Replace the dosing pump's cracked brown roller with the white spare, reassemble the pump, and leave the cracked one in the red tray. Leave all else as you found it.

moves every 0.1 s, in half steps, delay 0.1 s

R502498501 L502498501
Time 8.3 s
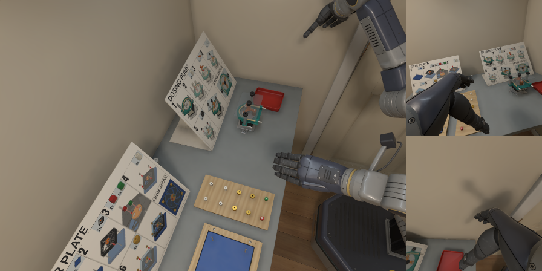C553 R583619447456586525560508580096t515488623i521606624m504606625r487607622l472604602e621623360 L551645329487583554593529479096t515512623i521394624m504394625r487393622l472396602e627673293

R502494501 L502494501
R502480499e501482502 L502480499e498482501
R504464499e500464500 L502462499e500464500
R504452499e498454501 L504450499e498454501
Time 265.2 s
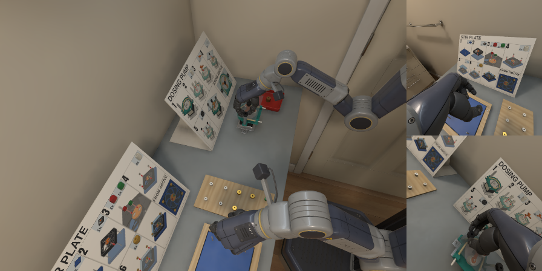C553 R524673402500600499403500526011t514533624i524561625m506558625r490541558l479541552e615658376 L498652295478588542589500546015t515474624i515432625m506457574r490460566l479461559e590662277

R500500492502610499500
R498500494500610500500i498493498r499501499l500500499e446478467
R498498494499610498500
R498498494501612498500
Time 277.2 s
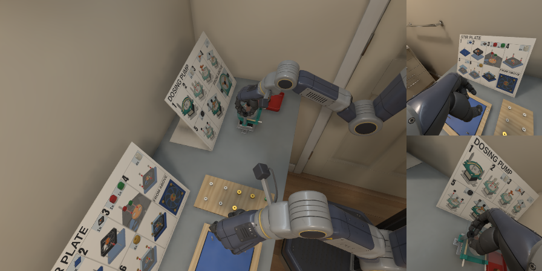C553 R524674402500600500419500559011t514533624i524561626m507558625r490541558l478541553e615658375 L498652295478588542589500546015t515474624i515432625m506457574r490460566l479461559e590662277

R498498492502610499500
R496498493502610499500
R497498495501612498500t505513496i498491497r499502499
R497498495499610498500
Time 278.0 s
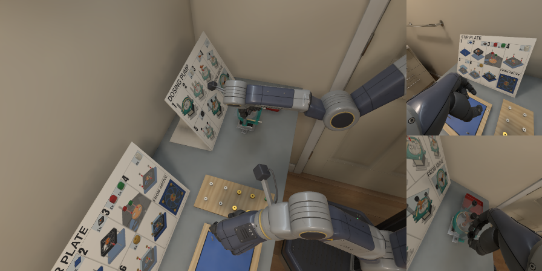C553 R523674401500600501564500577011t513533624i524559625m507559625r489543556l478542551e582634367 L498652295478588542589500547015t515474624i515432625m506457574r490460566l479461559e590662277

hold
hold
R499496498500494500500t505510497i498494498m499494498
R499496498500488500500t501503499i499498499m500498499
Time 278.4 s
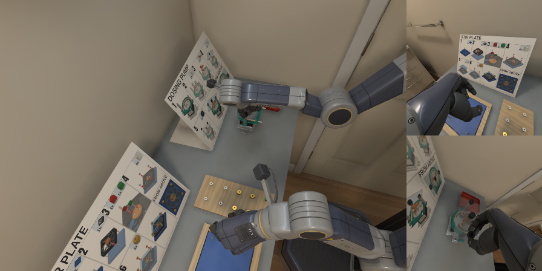C553 R524674401500600500565500576011t514533624i524560625m507559625r489543556l478542551e582633367 L498652295478588542589500546015t515474624i515432625m506457574r490460566l479461559e590662277

R499496498500474500500t500499500i500501500m500501500
R499498498498456501500t500498500i500502500m501502500
R499498498498430501500t500497500i500503500m500503500
R502498499500406500500
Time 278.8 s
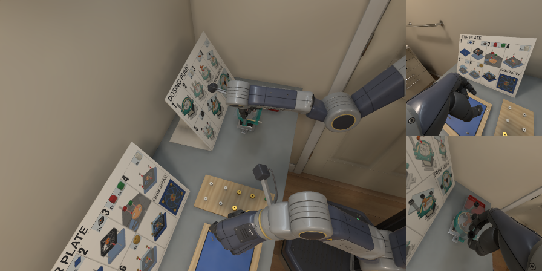C553 R523674401499600500544501590016t514531624i524562625m507561625r489543556l478542551e586638366 L498652295478588542589500546015t515474624i515432625m506457574r490460566l479461559e590662277

R504498499502396499500t500499500
R504498499500396500500
R502500499500396500500
R502500499500394500500m500500499
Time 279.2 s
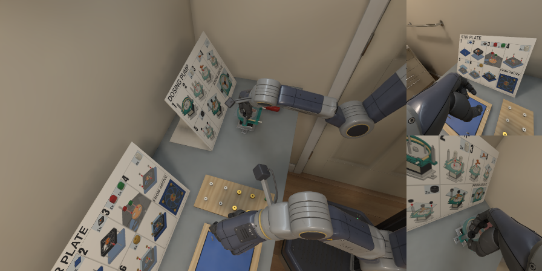C553 R523674401500600499470501595019t514529624i524564625m506563625r489543556l478542551e602652369 L498652295478588542589500546015t515474624i515432625m506457574r490460566l479461559e590662277

R502498499500394500500
R502498501500396500500
R502498501500396500500
R502498501501396502500
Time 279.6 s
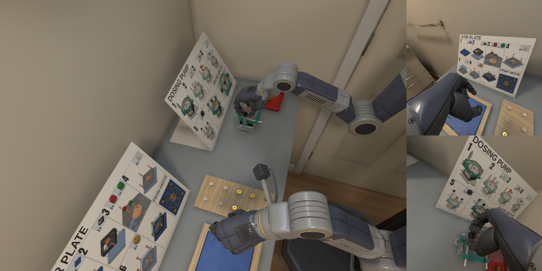C553 R524674401501600500411501546019t514529624i524564625m506563624r489543556l478542551e614658374 L498652295478588542589500546015t515474624i515432625m506457574r490460566l479461559e590662277

R502500499501396502500
R502500499500394500500m500501501r500499501l500499501
R502500499500394500500t501499500i500501500m500502501r500499502
R501498502498394501500r500498506l501498505
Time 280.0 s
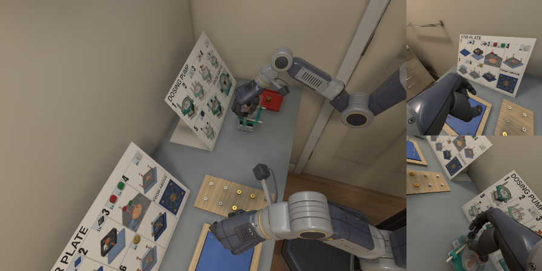C553 R523674401500600501405500470019t514529624i524564625m506564625r490542556l478541551e612656382 L498652295478588542589500546015t515474624i515432625m506457574r490460566l479461559e590662277

R500498500498394499500r500500505l501500504e435446553
R502498499500394500500r500499503l501499503
R501498498500396500500r500500502l500500502
R502498499500398500500t501500501r500500502
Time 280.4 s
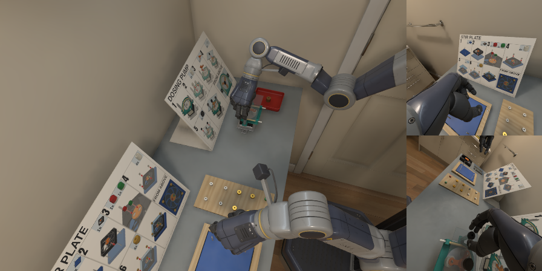C553 R523674402500600500454500411021t514529624i524565625m506565625r490541561l478540556e599645393 L498652295478588542589500546015t515474624i515432625m506457574r490460566l479461559e590662277

R502496499500402500500r500500502l500500502
R501498498500410500500r500500502
R501498498500436500500r500500502l501500502
R504498499500472500500
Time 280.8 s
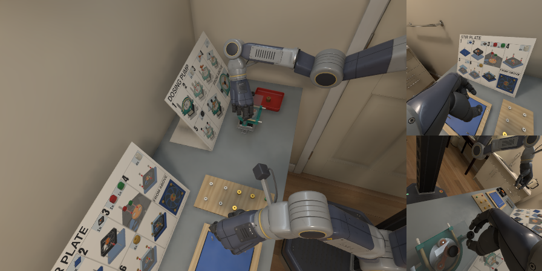C553 R523673401500600500526500403021t515529625i524565625m506565625r490541564l478540558e582623400 L498652295478588542589500547015t515474624i515432625m506457574r490460566l479461559e590662277

Rr500499501
Rr500499501l500499501
R504500499500500500500t500502500m500499500
Rt500506500i500496500m500495500
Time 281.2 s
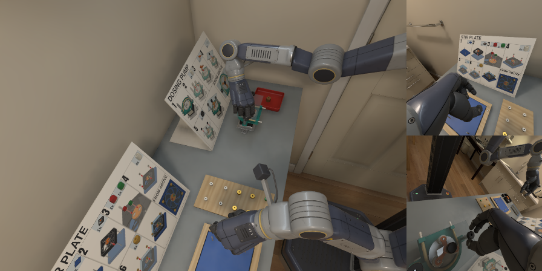C553 R523673402500600500528500404021t515529625i524565625m506565625r490540566l478539560e582622400 L499652295478588542589500546015t515474624i515432625m506457574r490460566l479461559e590662277

hold
R502498499500504500500t500501500i499495500m500495500
R504498499500508500500m500495500
R504500499501514502500i499500500m500495500
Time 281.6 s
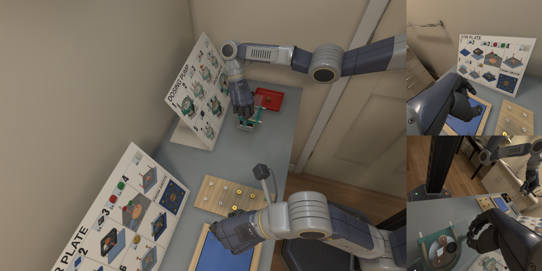C553 R523673402501600500527500404015t515531625i524562626m506560626r490540566l478539560e582622400 L498652295478588542589500546015t515474624i515432625m506457574r490460566l479461559e590662277

R504500499501522502500t500506498i500498499m500499499
R504500499500536500500t501513497i500495499m500498498r500500498l501501498
R504500499500552500500t501515496i499494498m499496497r500500497
R504498499500574500500t502515496m499495498l501501497
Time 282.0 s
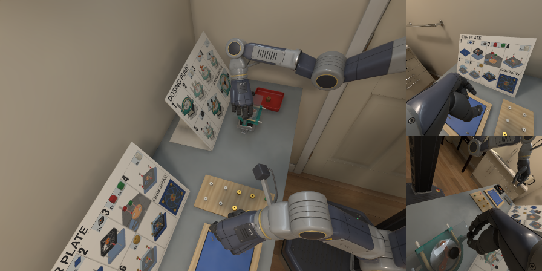C553 R523674402500600501499501400012t513532625i524560625m506559625r490540564l479540558e588632399 L498652295478588542589500546015t515474624i515432625m506457574r490460566l479461559e590662277

R503498497500596500500t504515495i499493498m499494497r500500497
R503498497500608500500t505516495i499493498m500493497r500500497l501500498
R503498497500610500500t507517495l500500498
R503500497500610500500t508516495r500500497l500500498
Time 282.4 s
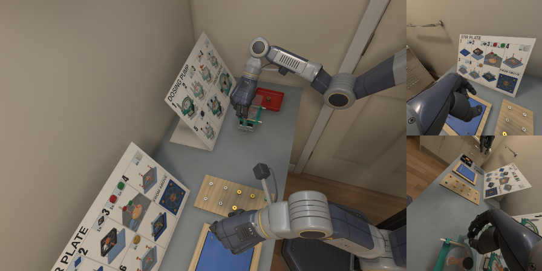C553 R523674402501600500430501428010t510534624i524559625m506559625r490540561l479540555e602648391 L498652295478588542589500546015t515474624i515432625m506457574r490460566l479461559e590662277

R503500497501612502500t510516495l500500498
R503500495500612500500
R504498493500610500500t512515496i497492497r500501498l500501498
R502498493500610500500t514514496i497491497r500501498l500501498
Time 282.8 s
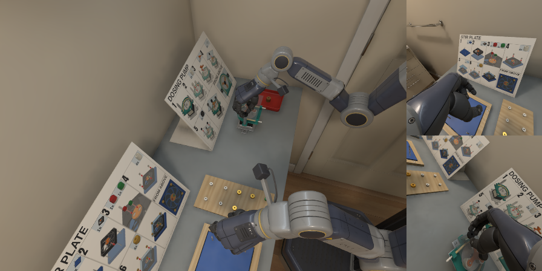C553 R523674402500600499400500493009t508536623i525560625m506558625r490540559l479540553e612656382 L498652295478588542589500546015t515474624i515432625m506457574r490460566l479461559e590662277

R502500491502612499500
R500500492502612499500
R497498488502610499500i498488496r500501499l500501499
R495498491502610499500
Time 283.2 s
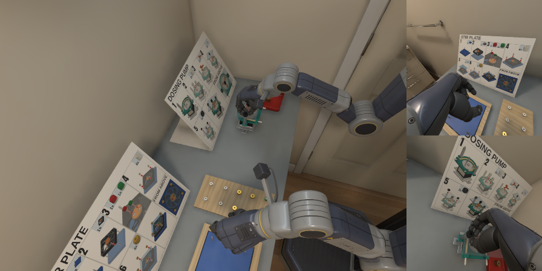C553 R524674402500600499428500569007t511537623i524562626m506555624r490541557l478541552e614658374 L499652296478588542589500546015t515474624i515432625m506457574r490460566l479461559e590662277

R493498489502610499500m500499499r500501499
R494498491502612499500
R491496490500612500500t507513496i498491497m500498500r499501499
R490496492500610500500
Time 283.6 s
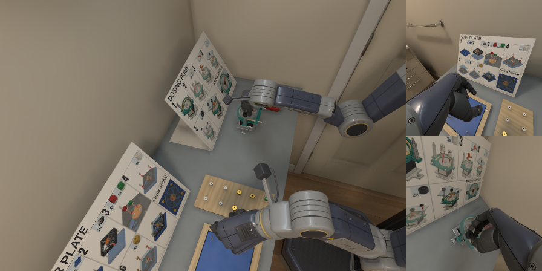C553 R525674402499600499513501599001t507541622i524559625m506553623r490542556l478542551e596647368 L499652295478588542589500546015t515474624i515432625m506457574r490460566l479461559e590662277

R488496495502610499500
R490494494501582498500
R493494496499536498500
R495496495i499492498m499493497
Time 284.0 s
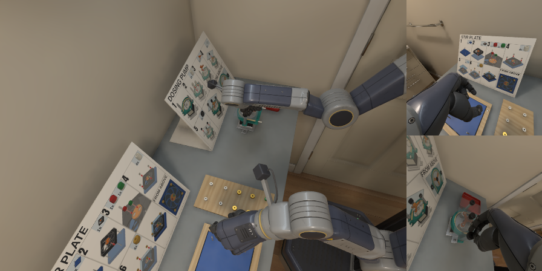C553 R524674402500600500564499576000t506548619i524558625m506556625r489543556l478542551e583635367 L498652295478588542589500546015t515474624i515432625m506457574r490460566l479461559e589662277

hold
R502498499500500500500
Rt510503500m500493497
hold
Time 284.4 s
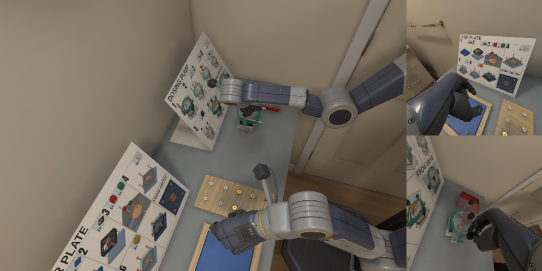C553 R524674402500600500566500575000t507548619i525557625m505553624r489543556l478542551e582634367 L498652295478588542589500547015t515474624i515432625m506457574r490460566l479461559e590662277

Ri498492497
Rm500496498
R502500499500500500500t509505499
hold
R500500500t509504499
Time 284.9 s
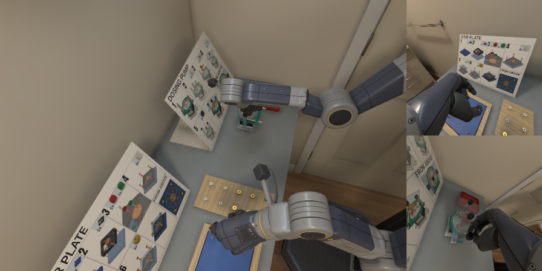C553 R525674402500600500566500575000t507548620i525557625m506554625r489543556l478542551e583634367 L498652295478588542589500546015t515474624i515432625m506457574r490460566l479461559e590662277

Rm499495498
R498500499t509502499m499495498
R493498498500492500500t509495501i498498499m500500499r500499502l501499502
R488498495500482500500t508484503i500505500m501508500r501498506l501499503
R488498495500468500500t508479504i500508500m501511500r501498509l501498507
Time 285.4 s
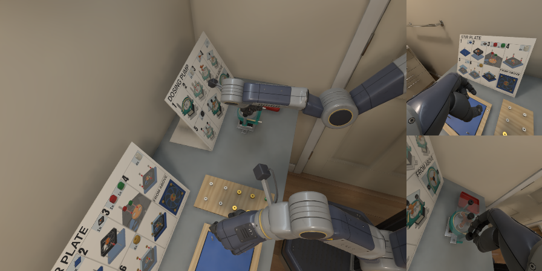C553 R525674402500600500564499577000t507547618i524557625m506557626r490542557l478541552e583634367 L499652295478588542589500546015t515474624i515432625m506457574r490460566l479461559e590662277

R491498496499450502500t509476506i500508500m500509501r500499507l501498506
R495502497498420501500t511478506l500499504
R499506498499398498500t508486503i500502500m500501500r500500502l500500502
R504498499502390499500t500499500
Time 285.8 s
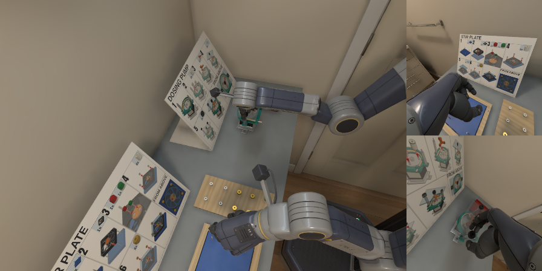C553 R523674401500600499513501599030t518522624i524566625m506567626r490540565l479539559e595647368 L498653295478588542589500546015t515474624i515432625m506457574r490460566l479461559e589662277

R506496498500388500500t497505499m500499499
R504496499500390500500
R502498499501390502500t499504500
R502500501501390502500t500503501
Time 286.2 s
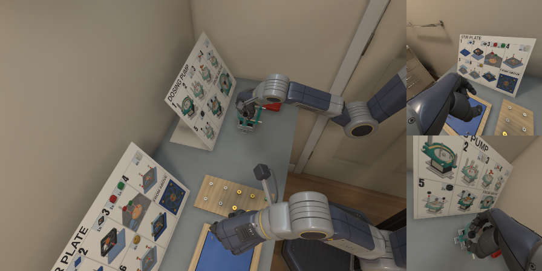C553 R524674401500600500435501576024t515526624i524566625m506566625r490540566l479539559e611657372 L499652295478588542589500546015t515474624i515432625m506457574r490460566l479461559e590662277

R502498501500390500500
R501498502500390500500
R501498502499404502500
R501498502499444502500
